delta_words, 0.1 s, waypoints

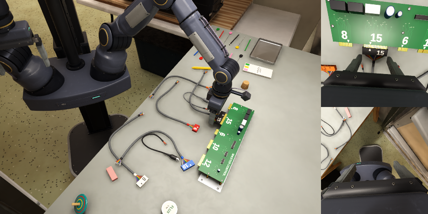R -390 405 506, 0 100 0, -95 0 -32, 110. L 224 698 565, 3 100 -1, -52 0 -85, 73. Camera 739, 0 76 65, 100 0 0

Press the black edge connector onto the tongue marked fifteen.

R right 0 tipaway 0 L right 1 tipaway 0 close 13
